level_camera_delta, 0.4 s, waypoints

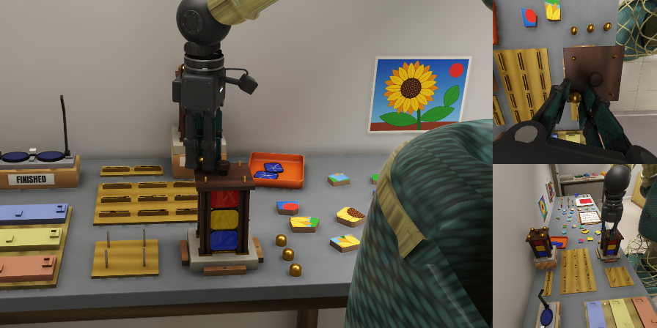R -56 451 1073, 0 100 0, -20 0 -98, 25. Base. Camera 1426, 1 40 92, 100 -3 0

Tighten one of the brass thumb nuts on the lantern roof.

R500478501500444501500 B500500500
